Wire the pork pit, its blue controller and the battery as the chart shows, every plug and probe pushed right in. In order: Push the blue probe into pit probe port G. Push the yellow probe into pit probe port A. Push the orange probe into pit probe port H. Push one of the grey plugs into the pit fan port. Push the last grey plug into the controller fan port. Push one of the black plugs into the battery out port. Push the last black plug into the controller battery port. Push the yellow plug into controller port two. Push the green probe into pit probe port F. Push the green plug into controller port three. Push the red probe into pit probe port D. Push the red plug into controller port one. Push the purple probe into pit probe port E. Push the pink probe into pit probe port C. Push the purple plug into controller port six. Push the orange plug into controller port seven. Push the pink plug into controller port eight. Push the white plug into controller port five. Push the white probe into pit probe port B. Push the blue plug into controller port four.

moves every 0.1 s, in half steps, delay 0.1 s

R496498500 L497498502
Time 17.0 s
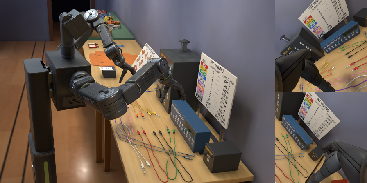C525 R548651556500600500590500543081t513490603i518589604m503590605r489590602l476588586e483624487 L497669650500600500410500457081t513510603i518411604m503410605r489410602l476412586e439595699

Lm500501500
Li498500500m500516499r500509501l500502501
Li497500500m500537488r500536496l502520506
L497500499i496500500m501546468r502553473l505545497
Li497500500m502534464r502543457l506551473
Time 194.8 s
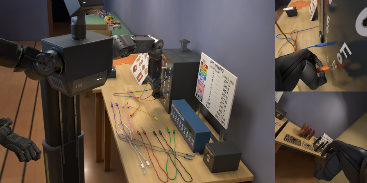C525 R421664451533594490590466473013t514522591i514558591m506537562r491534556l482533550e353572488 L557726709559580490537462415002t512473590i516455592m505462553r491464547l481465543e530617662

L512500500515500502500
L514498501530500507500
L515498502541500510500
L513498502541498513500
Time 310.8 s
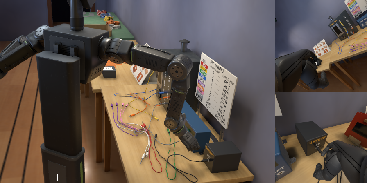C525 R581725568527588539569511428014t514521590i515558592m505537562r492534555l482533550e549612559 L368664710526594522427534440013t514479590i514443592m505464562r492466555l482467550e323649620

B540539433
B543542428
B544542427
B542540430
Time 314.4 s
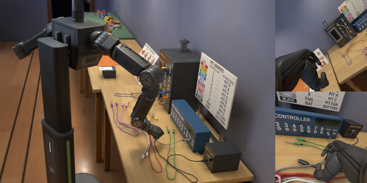C525 R539740614509587549598500482014t514521590i515558592m505537562r492534555l482533550e525634576 L404665768532594510410534471013t514479590i514443592m505464562r492466555l482467550e329649699

hold
hold
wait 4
R501500497
hold
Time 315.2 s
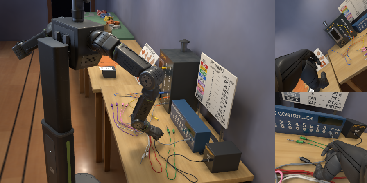C525 R539740615508587549599500484014t514521590i515558592m505537562r492534555l482533550e525634576 L403665768532594510411534471013t514479590i514443592m505464562r492466555l482467550e329649699

hold
hold
hold
R504502518496500500500
R509508539491502501500
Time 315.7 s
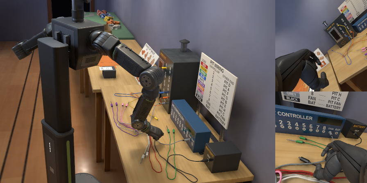C525 R540741615508587549599500484014t514521590i515558592m505537562r492534555l482533550e525634576 L403665768532594510411534471013t514479590i514443592m505464562r492466555l482467550e329649699

R518516568485504502500e525516553
R522522590480506505500e548516602
R528524604477506505500e562510645
R533522604474506504500e559504666
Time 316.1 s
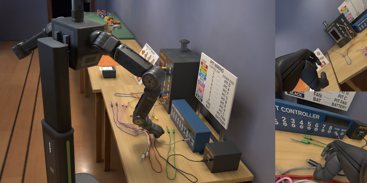C525 R542744627507591541598501481014t514521590i515558592m505537562r492534555l482533550e531637589 L403664768532594511411534471013t514479590i514443592m505464562r492466555l482467550e329649699

R531522586478504502500e539504645
R524524563484504500500e518510611
R512528535489502502500
R501526513
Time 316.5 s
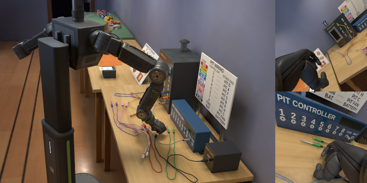C525 R547749639507595531598500479014t514521590i515558592m505537562r492534555l482533550e535639609 L404665768532594510410534471013t514479590i514443592m505464562r492466555l482467550e329649699

R496520493496500500500
R491512482
R489506474497500499500
R487502471
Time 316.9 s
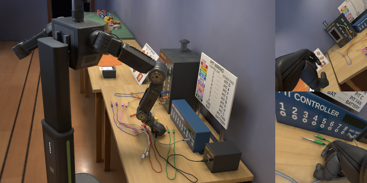C525 R546751637507595530598500479014t514521590i515558592m505537562r492534555l482533550e535641611 L404665768532594510411534471013t514479590i514443592m505464562r492466555l482467550e329649699

R487500468i499500500
R486500466
R488500465503500501500e495502468
R488500465509500499500e490506457
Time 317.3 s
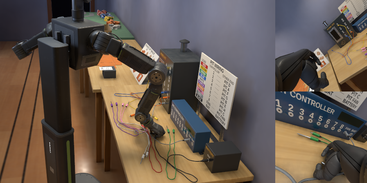C525 R544751632507595529598500479014t514521590i514558591m505537562r492534555l482533550e534641607 L403665768532594510411534471013t514479590i514443592m505464562r492466555l482467550e329649699

R488500465518500496500e483512440
R489500467529500494500e475518436
R491500470533500492500e474518441
R494500475529500494500t499500500e476516453
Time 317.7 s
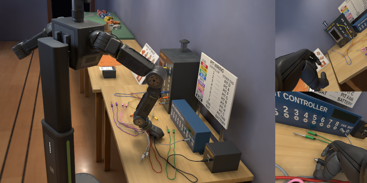C525 R542751628509591541598500479014t515521590i514558591m505537562r492534555l482533550e531643598 L403665768532594510411534471013t514479590i514443592m505464562r492466555l482467550e329649699

R495498484518500496500
R497498490511500498500
hold
R499500498
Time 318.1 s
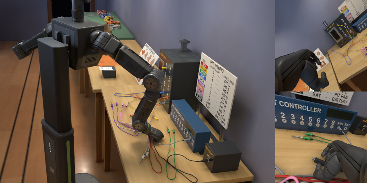C525 R542751626511587548598500479014t514521590i514558592m505537562r492534555l482533550e529644594 L403665768532594510411534471013t514479590i514443592m505464562r492466555l482467550e329649699

hold
hold
Rt499500501
hold
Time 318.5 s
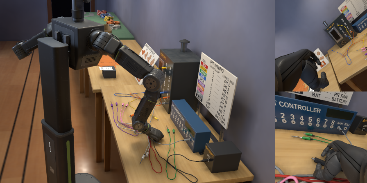C525 R542751626511587549598500479014t514521591i514558592m505537562r492534555l482533550e529644594 L403665768532594510411534471013t514479590i514443592m505464562r492466555l482467550e329649699

R499496498t500502500i500498500
R497490499t500507498i501494498m500500499r500500499l501500499
R496482498t501511496i502490496m500500497r500500497l501500498e497488476
R495472496t502515493i503486493e496482463
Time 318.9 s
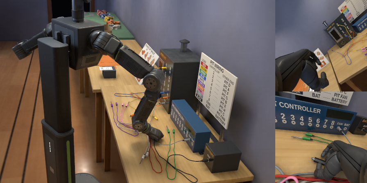C525 R542750626511587549598500479005t514527589i515552590m505537561r492534554l482533549e529643593 L404665768532594510410534471013t514479590i514443592m505464562r492466555l482467550e329649699

R496466493t500497501i500501502m500500501r500500501l500500501e495476456
R496460493502498499500t500495503i499502504
R497466495t499495504i499501504
R495476496t500501501m500500501
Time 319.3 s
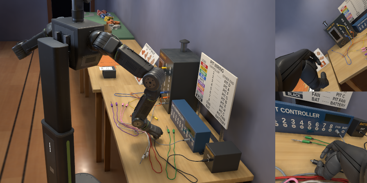C525 R541744625511587549598500479003t515528590i515549592m505536562r492534555l482533550e529639586 L403665768532594510411534471013t514479590i514443592m505464562r492466555l482467550e329649699

R496494498i500499500
R496518498t500506498i500495498m500500499
R499528498t500504498i500496498m500500499
R499526498t500501499i500499499m500501500
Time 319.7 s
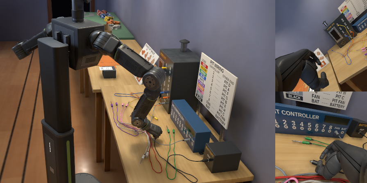C525 R541745625511586549598500479000t515532589i516545590m505536561r492534555l482533550e528640587 L403665768532594510411534471013t514479590i514443592m505464562r492466555l482467550e329649699

R500516500t500495501i499506501m500500501
Rt500494502i499508502
Ri499506501
hold
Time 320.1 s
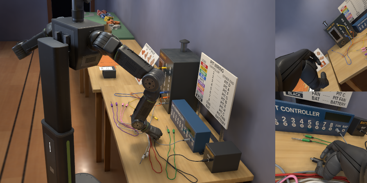C525 R541747625510586549598500479004t515527590i515552592m505536562r492534555l482533550e528642588 L403665768532594510411534471013t514479590i514443592m505464562r492466555l482467550e329649699

hold
hold
Rt500497500i500503500
R499500498
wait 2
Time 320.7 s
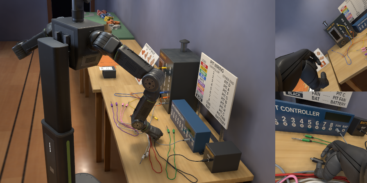C525 R541747625511586549598500479010t515524590i515556592m505536562r492534555l482533550e528642588 L403665768532594510411534471013t514479590i514443592m505464562r492466555l482467550e329649699

R500502500t499497500i499502500
R500504500
R500510500
R497516499
R497520499
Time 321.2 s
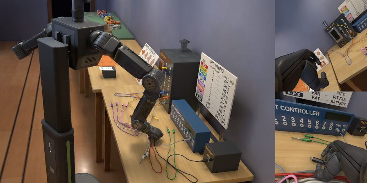C525 R541748625511586549598500479013t514521590i514557592m505536562r492534555l482533550e528643589 L403665768532594510411534471013t514479590i514443592m505464562r492466555l482467550e329649699

R500520500
R500514500
hold
Rt500500501
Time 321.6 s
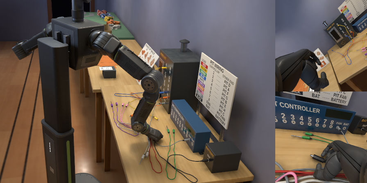C525 R541751625511586549598500479013t515521590i514558592m505536562r492534555l482533550e527645590 L403665768532594510411534471013t514479590i514443592m505464562r492466555l482467550e329649699

hold
Rl500500501
Rt499499501
Rt499502501i500497500
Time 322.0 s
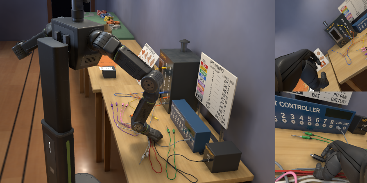C525 R541751624510587549598500479012t515522590i514557592m505536562r492534555l483533550e527645590 L403665768532594510411534471013t514479590i514443592m505464562r492466555l482467550e329649699

R500502500t500504501i501495500
R500500500i501495500
Rt500504500i501495500
Ri500495500
Ri500495500
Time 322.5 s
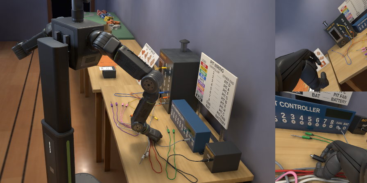C525 R540751625510587549598500479006t515525591i515551592m505536562r492534555l482533550e527645590 L403665768532594510411534471013t514479590i514443592m505464562r492466555l482467550e329649699

Rt499503500i500495500
Rt499499499i500499499
Rt499503498i501496498m500500499r500500499l500500499
Rt499506497i501494497m500500497r500500497l500500498
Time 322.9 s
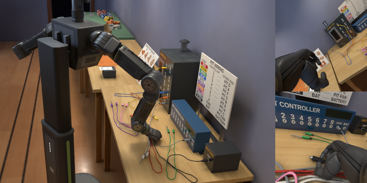C525 R541751625511586549598500479005t515525591i515549592m505536562r492534555l482533550e527645590 L403665768532594510411534471013t514479590i514443592m505464562r492466555l482467550e329649699

Rt500506498
Rm500500497l501500498
Rt500506498m500500497r500500498l501500498
Ri501495498r500500498
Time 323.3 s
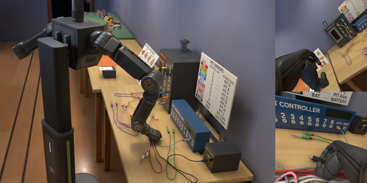C525 R541751625510587549598500479003t515526591i515547592m505536558r492534552l482533548e527645590 L403665768532594510411534471013t514479590i514443592m505464562r492466555l482467550e329649699

Rm500500497r500500498l500500498
hold
Ri501494497m500500498r500500498l500500498
hold
R500498500t500511495i502490494m500501499r499501498l500501498
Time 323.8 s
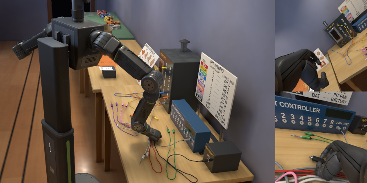C525 R541751625510586549598500479003t515526591i515547592m505536554r492534549l482533545e527645590 L403665768532594510411534471013t514479590i514443592m505464562r492466555l482467550e329649699

R500494500t501516492i503486491
R500488500t501518490i503484489m500501499
R499482498r500501499l500501499
R499480498
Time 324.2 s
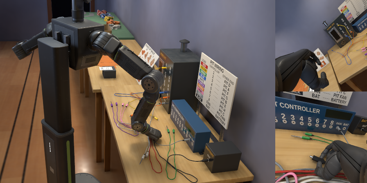C525 R541749625510587549598500479002t515527590i516546591m505538553r491535548l482534544e528643589 L404665768532594510411534471013t514479590i514443592m505464562r492466555l482467550e329649699

R500482500t502518490i503484489r500501499l500501499
R500486500
hold
hold
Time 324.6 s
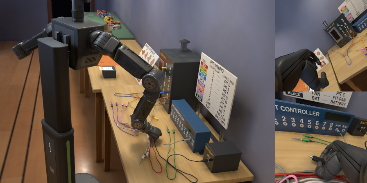C525 R541747625511586549598500479002t515527591i516546592m505538553r492536547l481535543e528641588 L403665768532594510411534471013t514479590i514443592m505464562r492466555l482467550e329649699

hold
hold
R499492498501502502500
R498482497504508502500
R497466495508516505500
